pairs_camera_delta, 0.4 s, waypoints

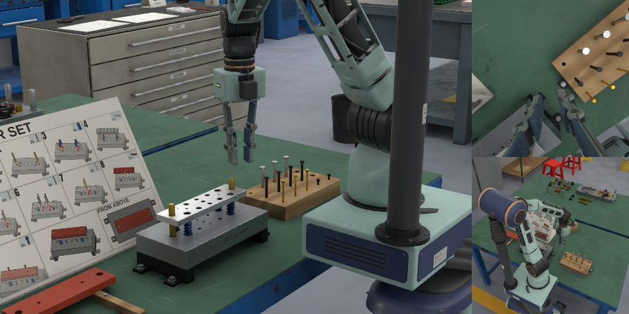R 10 -8 1666, 1 95 31, 90 -15 41, 24. Base. Camera 1484, -1 -95 -32

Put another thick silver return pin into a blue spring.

position x=+42 y=-8 z=+75 rotation rx=+0.5 ry=+0.2 rz=-0.3 | base forward=+0 left=+0 turn_left=+0.0
